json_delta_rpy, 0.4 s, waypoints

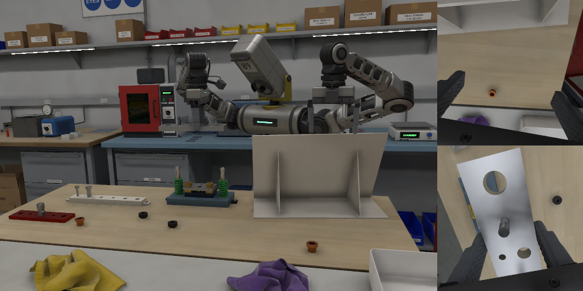R 474 -6 298, 0 0 -100, 87 50 0, 59. L 335 395 296, 0 0 -100, -33 95 0, 110. Base. Camera 1347 875 467, -72 -66 -19, -67 74 -4

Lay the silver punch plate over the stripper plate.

{"right": {"position": {"x": -1.6, "y": -20.1, "z": -136.0}, "rotation": {"roll": -0.1, "pitch": -0.5, "yaw": -2.4}, "grip": 0.44}, "left": {"position": {"x": -0.3, "y": -0.1, "z": 0.0}}}
